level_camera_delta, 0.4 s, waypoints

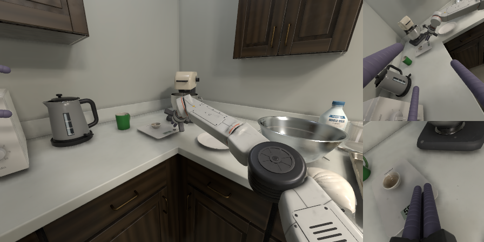R -41 278 799, -25 59 76, 73 -40 55, 8. L -407 55 328, 56 29 77, 68 36 -63, 116. Camera 337, 0 31 95, 100 0 0

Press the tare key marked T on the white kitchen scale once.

R497524510501500500492 L500500500500500500500
